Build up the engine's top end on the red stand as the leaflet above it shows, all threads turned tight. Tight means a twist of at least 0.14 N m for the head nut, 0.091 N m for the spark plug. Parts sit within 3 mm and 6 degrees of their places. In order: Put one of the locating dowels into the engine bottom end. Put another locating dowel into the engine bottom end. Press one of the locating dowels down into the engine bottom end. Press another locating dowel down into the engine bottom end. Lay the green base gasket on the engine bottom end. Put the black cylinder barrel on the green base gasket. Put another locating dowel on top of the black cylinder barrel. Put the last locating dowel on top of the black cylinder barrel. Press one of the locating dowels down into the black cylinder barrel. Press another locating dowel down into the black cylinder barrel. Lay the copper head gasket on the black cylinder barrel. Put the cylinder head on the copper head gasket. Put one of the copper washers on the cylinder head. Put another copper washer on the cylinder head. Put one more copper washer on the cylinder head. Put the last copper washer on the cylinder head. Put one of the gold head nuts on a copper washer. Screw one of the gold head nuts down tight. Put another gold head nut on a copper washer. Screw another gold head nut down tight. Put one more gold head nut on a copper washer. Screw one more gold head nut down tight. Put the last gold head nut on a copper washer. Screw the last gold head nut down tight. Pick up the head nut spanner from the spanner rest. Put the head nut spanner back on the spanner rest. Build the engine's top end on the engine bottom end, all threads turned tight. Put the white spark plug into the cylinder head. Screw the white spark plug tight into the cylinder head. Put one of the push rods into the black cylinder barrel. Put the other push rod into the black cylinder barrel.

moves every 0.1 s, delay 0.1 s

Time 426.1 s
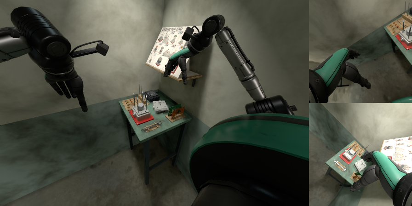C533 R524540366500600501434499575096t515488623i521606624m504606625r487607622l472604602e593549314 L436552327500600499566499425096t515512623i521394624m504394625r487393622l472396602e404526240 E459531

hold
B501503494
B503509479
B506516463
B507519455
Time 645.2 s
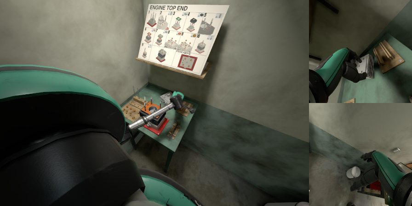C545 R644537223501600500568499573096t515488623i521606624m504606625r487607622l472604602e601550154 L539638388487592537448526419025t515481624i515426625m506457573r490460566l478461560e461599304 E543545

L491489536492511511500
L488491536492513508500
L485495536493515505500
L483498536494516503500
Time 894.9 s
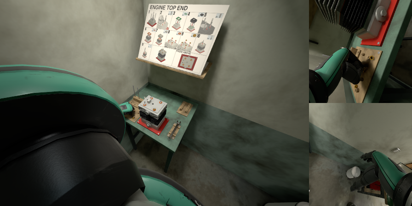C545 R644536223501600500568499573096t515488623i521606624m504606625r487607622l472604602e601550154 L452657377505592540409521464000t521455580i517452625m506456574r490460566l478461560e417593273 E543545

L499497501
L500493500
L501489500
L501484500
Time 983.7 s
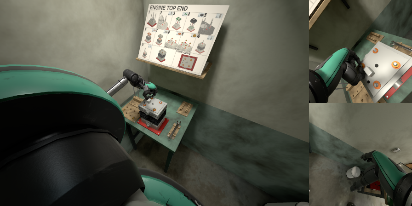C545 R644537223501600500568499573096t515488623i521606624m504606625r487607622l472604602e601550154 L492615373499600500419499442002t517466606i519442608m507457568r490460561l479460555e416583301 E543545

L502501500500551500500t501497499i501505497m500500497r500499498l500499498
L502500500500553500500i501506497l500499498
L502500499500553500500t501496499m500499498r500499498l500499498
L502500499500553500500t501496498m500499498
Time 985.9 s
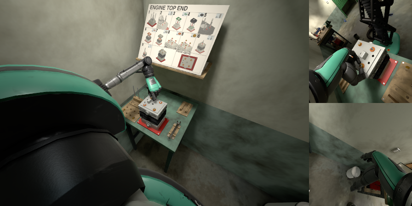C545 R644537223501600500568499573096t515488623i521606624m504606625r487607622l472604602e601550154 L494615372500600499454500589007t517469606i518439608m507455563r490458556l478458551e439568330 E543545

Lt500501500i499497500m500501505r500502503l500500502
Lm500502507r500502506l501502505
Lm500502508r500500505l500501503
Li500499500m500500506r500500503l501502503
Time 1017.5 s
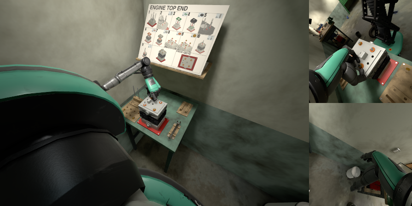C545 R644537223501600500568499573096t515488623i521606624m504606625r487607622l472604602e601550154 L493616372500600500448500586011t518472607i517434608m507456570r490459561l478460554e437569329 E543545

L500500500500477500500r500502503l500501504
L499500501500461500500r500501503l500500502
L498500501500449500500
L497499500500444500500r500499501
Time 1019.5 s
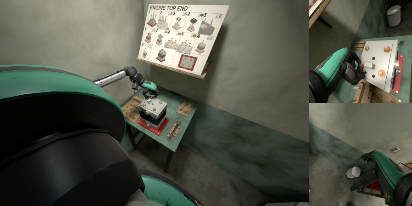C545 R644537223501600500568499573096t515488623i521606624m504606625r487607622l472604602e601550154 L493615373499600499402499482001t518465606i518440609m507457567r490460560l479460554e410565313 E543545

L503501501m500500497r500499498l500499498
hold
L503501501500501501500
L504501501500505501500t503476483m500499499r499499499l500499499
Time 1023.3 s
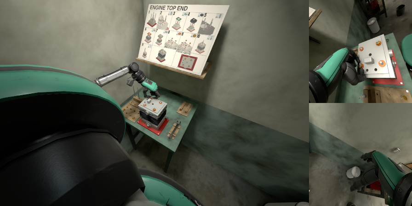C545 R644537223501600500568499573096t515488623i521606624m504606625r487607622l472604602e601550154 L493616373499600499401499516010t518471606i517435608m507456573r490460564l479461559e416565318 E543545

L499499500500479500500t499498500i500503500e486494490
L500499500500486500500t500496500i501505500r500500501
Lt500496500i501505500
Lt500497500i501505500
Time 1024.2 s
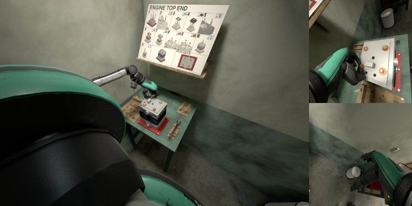C545 R644537223501600500568499573096t515488623i521606624m504606625r487607622l472604602e601550154 L493615373499600499400499491005t518469607i518442609m507456574r490460566l479461560e411563315 E543545

Lt504474483i506523481l501500497
Lt503475483m500500497r500500497
Lt503474482i506525479m500500497r500500497l501499498
L500502500m500500497r500500497l501500498
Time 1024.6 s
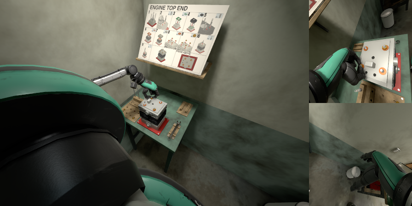C545 R644537223501600500568499573096t515488623i521606624m504606625r487607622l472604602e601550154 L493615373499600499400499491001t518466606i518442608m507456571r490460562l479461557e411563315 E543545

L501502500m500500497r500500497l500500498
L502502500m500500497r500500497l500500498
L503502500
Lm500500497r500499498l500499498
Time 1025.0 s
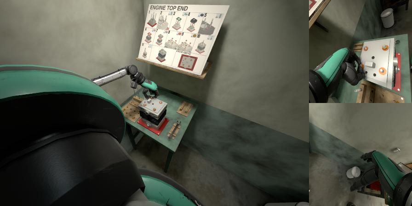C545 R644537223501600500568499573096t515488623i521606624m504606625r487607622l472604602e601550154 L493615373499600499400499491001t518466606i518442609m507456567r491460559l479460554e411563315 E543545

L503502500500504500500
L503502500500508500500
L503502500500510500500i506525479m500499499r499499499l500499499
L503502500500510499500
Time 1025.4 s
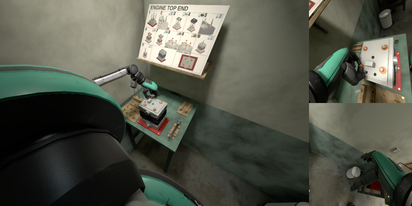C545 R644536223501600500568499573096t515488623i521606624m504606625r487607622l472604602e601550154 L494615373499600500400499496001t518466606i518443608m507456564r491459557l479460552e412563316 E543545

L503502499500510499500
L503502499500509500500r500498499
L503502499500508500500
L504502499500507500500
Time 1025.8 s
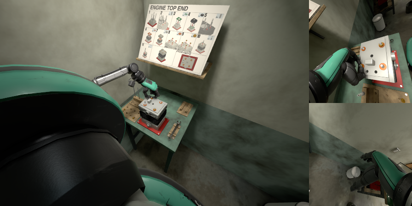C545 R644536223501600500568499573096t515488623i521606624m504606625r487607622l472604602e601550154 L494615373499600500400499509002t519466606i518443608m507455563r490458556l478459551e414564318 E543545

L504502499499507500500
L503502499499507500500
L503502498500507500500
L503502498500507500500
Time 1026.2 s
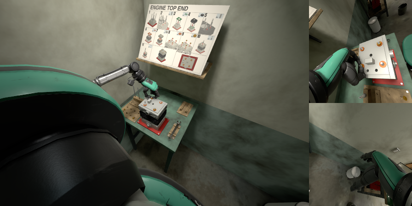C545 R644536223501600500568499573096t515488623i521606624m504606625r487607622l472604602e601550154 L494615373499600500402499518002t520466606i518443609m507455563r490457556l478459551e416564319 E543545

L503502498499508500500
L503502498499508499500
L503502498500507499500
L503502498500506500500
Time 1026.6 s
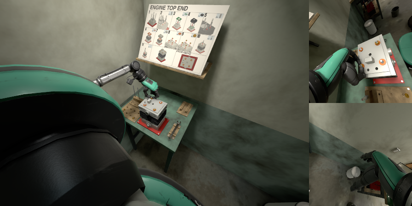C545 R644536223501600500568499573096t515488623i521606624m504606625r487607622l472604602e601550154 L494615373499600500404499527002t520466607i518443609m507455563r490457556l478459551e418565320 E543545

L503502498500505500500
hold
hold
hold
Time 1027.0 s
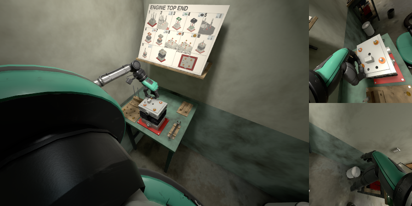C545 R644536223501600500568499573096t515488623i521606624m504606625r487607622l472604602e601550154 L494615373499600500405499532002t520466607i518443609m507455563r490457556l478459551e419565321 E543545

L503502498
hold
hold
L501502499499496500500t500485492i503515491
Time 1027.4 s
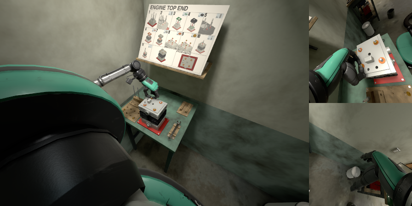C545 R644536223501600500568499573096t515488623i521606624m504606625r487607622l472604602e601550154 L494615373499600500405499532002t520466607i518443609m507455563r490457556l478459551e419565321 E543545

L499502499499492500500t501500500i500501500
L499502499500493500500t500501500i500499500
Lt501502500i500498500
L499500500t500503500i499497500
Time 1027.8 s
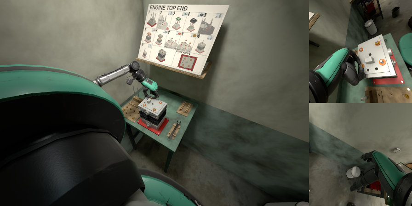C545 R644537223501600500568499573096t515488623i521606624m504606625r487607622l472604602e601550154 L493615373499600500403499524003t520467607i518443608m507455563r490457556l478459551e417565320 E543545

L499498500t500503500i499497500
L500494500t499505500i499493500m500501504r500501504l500500502
L500489500t498502500m500502507l500501503
L500485500i500497500m500502507r500502507l501502506
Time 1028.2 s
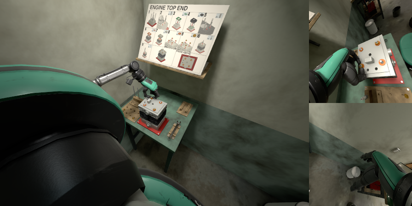C545 R644537223501600500568499573096t515488623i521606624m504606625r487607622l472604602e601550154 L493614372499600500403499524009t519471607i518438608m507455564r490457557l478459552e416564319 E543545

L500484500t499499500m500500506
L500486500r500499503l500500503
L500490500m500499503r500500502l500500502
L500495500r500500502
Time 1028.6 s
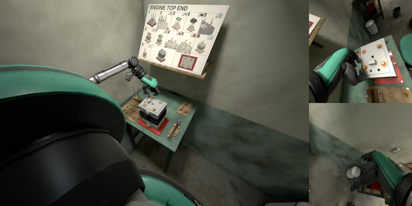C545 R644537223501600500568499573096t515488623i521606624m504606625r487607622l472604602e601550154 L493608373499600500403499524010t518471607i518435608m507457573r490459563l479461557e416562320 E543545

L500498500r500501502e499496501
Ll500500501
hold
hold
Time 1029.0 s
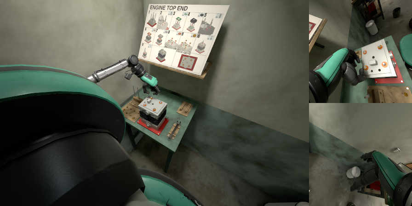C545 R644537223501600500568499573096t515488623i521606624m504606625r487607622l472604602e601550154 L493607373499600500403499524010t518471607i518435608m507456574r490459566l478461559e415561320 E543545

L494497500502500499500
L488495500503500499500
L490495500
L495498500501500500500
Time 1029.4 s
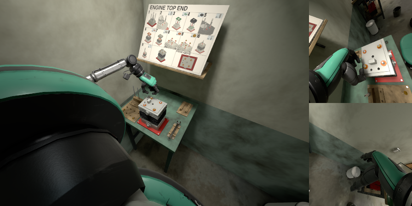C545 R644537223501600500568499573096t515488623i521606624m504606625r487607622l472604602e601550154 L491606373500600502403499524010t518471607i518435608m507456574r490460566l478461559e413560319 E543545

hold
hold
hold
hold
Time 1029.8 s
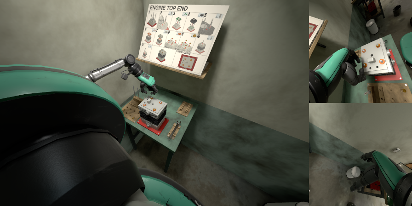C545 R644537223501600500568499573096t515488623i521606624m504606625r487607622l472604602e601550154 L490606373500600503403499524010t518471607i518435608m507456574r490460566l478461559e412560318 E543545

L500499500
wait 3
Lt503498501i499497502m499500501
Lt525486502i499483509m499501515r500501507l501500501
Lt542468495i501449506m497471545r498493532l500500516
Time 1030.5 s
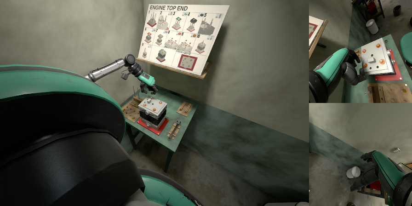C545 R644537223501600500568499573096t515488623i521606624m504606625r487607622l472604602e601550154 L490606373500600503403499524010t520470607i517432610m506457575r490460566l478461560e412560318 E543545

Lt542453481i506436492m498418543r494453553l493479540
Lt520446470i508446479m499400511r490409531l482436536
Lt497456471i508473482m501428484r491412500l481420506
Lt488473481i505490491m501471483r500445478l488442484
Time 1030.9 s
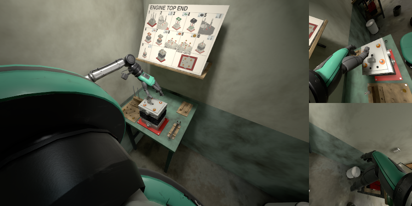C545 R644537223501600500568499573096t515488623i521606624m504606625r487607622l472604602e601550154 L490606373500600503403499524035t570414586i523362602m504367618r481391620l466417606e413560318 E543545

Lt493490492i501501501m500494495r502484489l498482489
Lt497506505i494523519m499521513r503503502l500497497
Lt494522513i491555530m499568515r503543518l502519512
Lt484536513i492580522m501595481r506586500l511560509
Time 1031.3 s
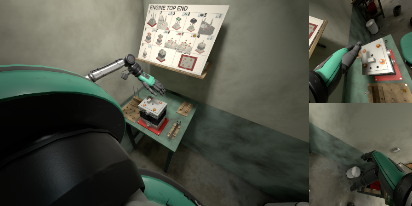C545 R644537223501600500568499573096t515488623i521606624m504606625r487607622l472604602e601550154 L490606373500600503403499524017t558402579i522372612m504368618r483366607l460382590e412560318 E543545

Lt472543502i497565507m503573454r506584462l516576481
Lt472536495i501536498m502531455r504549447l513554461
Li500509498l508518466
Lt490510497i500504499l503502486
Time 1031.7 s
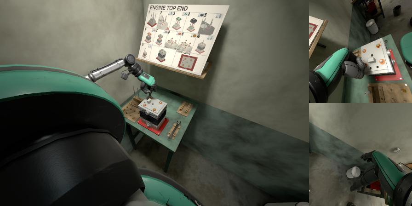C545 R644537223501600500568499573096t515488623i521606624m504606625r487607622l472604602e601550154 L490606373500600503403499524000t529449584i517448626m506456577r490459572l476461570e412560318 E543545

Ll501500494
L492501499503499498500t497502498l500499496
L476502498507498496500e486519474
L461507496510497495500i500501500l500500499
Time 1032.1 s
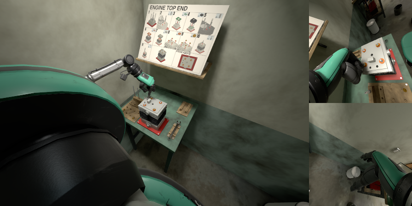C545 R644537223501600500568499573096t515488623i521606624m504606625r487607622l472604602e601550154 L488606373502600506403500523000t521456581i517451625m506456574r490460567l477461560e411560317 E543545

L455512495512497494500
L456519495513496494500
L461526495513496494500
L466533494513497494500
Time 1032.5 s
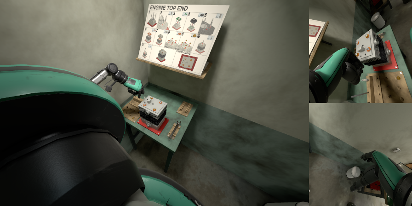C545 R644537223501600500568499573096t515488623i521606624m504606625r487607622l472604602e601550154 L471611372510597523402506519000t521456580i517452625m506456574r490460567l477461560e406573299 E543545

L471538493513498494500
L477542491513498493500
L483545490514498493500
L490546487514499493500
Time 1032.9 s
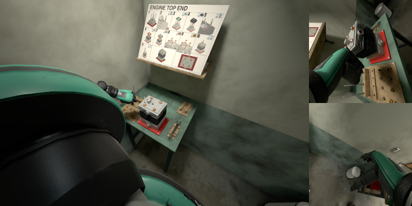C545 R644537223501600500568499573096t515488623i521606624m504606625r487607622l472604602e601550154 L460627369519589541402513517000t521456580i517452625m506456574r490460567l477461560e407583279 E543545

L497546485514500494500
L503543485513500496500
L507538486511500497500
L507529490507500498500
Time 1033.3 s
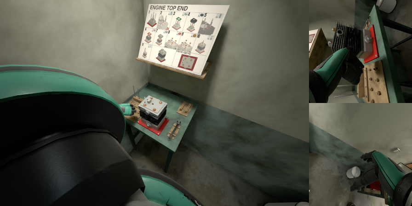C545 R644537223501600500568499573096t515488623i521606624m504606625r487607622l472604602e601550154 L460645364525578557403517520000t521456580i517452625m506456574r490460567l477461560e415592265 E543545

L504518494
L501509498501501500500
L500503500
hold
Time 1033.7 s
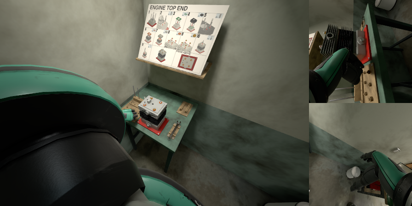C545 R644537223501600500568499573096t515488623i521606624m504606625r487607622l472604602e601550154 L461651362527575561404517521000t521456580i517452625m506456574r490460567l477461560e420595262 E543545

hold
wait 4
L500502500
L500505500
L500508500500499501500e500500501
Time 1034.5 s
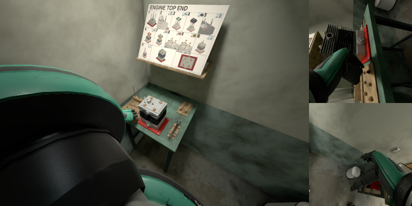C545 R644537223501600500568499573096t515488623i521606624m504606625r487607622l472604602e601550154 L461652362527575560404517521000t521456580i517452625m506456574r490460567l477461560e420595262 E543545

L499510500e500500501
L499509500
L500508500
L500505500
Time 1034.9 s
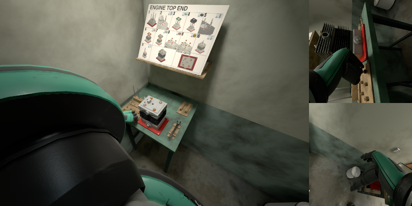C545 R644537223501600500568499573096t515488623i521606624m504606625r487607622l472604602e601550154 L461655362525575561403516520000t521456580i517452625m506456574r490460567l477461560e420596263 E543545

L499504500
L498502501
L497500502
L496499503
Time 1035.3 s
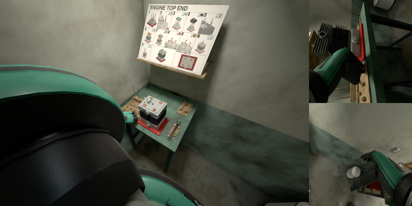C545 R644537223501600500568499573096t515488623i521606624m504606625r487607622l472604602e601550154 L460657362525575561403516520000t521456580i517452625m506456574r490460567l477461560e421596263 E543545

L496500502
L496500502
L496500502
L496499503
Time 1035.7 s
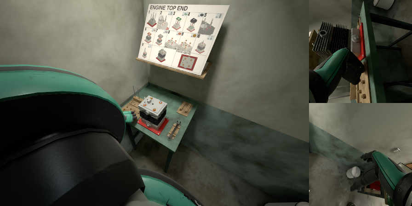C545 R644537223501600500568499573096t515488623i521606624m504606625r487607622l472604602e601550154 L459657363526575561403516520000t521456580i517452625m506456574r490460567l477461560e421596264 E543545

L496499502
L497499502
L498497501
L500493500
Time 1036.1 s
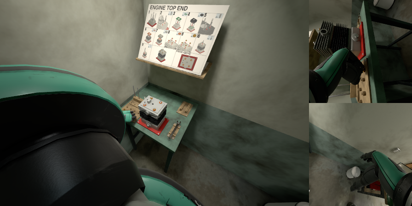C545 R644537223501600500568499573096t515488623i521606624m504606625r487607622l472604602e601550154 L457657364526575561403516520000t521456580i517452625m506456574r490460567l477461560e420596265 E543545

L501489499i500501500
L501485499
L500482500
L500483500i500499500
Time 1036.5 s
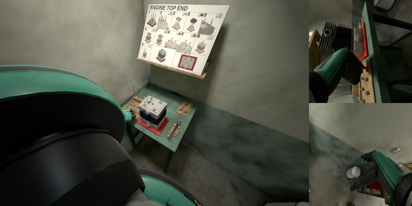C545 R644537223501600500568499573096t515488623i521606624m504606625r487607622l472604602e601550154 L457653364525575561403516520000t521456580i517453624m506456574r490460567l477461560e419595264 E543545

L500488500
L500493500
Li500498501
Li500498501
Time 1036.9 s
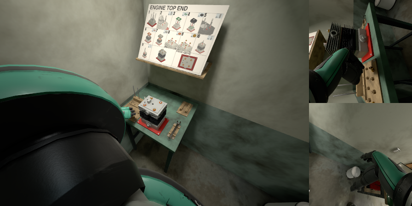C545 R644537223501600500568499573096t515488623i521606624m504606625r487607622l472604602e601550154 L457648364525575561403516520000t521457580i518455624m506456574r490460567l477461560e417594263 E543545

hold
hold
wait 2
L498500503500497500500
L495500507500494500500
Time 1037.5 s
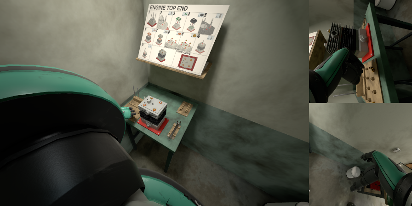C545 R644537223501600500568499573096t515488623i521606624m504606625r487607622l472604602e601550154 L457648364525575561403516520000t521456580i518453624m506456574r490460567l477461560e417594263 E543545

L490499512500489500500
L487499516500485500500
L485499518500482500500
L485499519500481500500
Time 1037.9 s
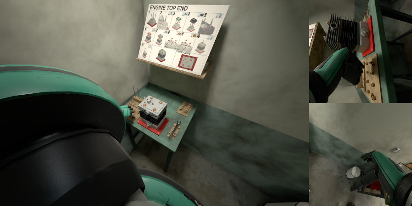C545 R644537223501600500568499573096t515488623i521606624m504606625r487607622l472604602e601550154 L454648368517575563402516507000t521456580i518453624m506456574r490460567l477461560e419594262 E543545

L484500519500481500500
L484501519501481500500
L483502519501481501500
L484502519501481501500
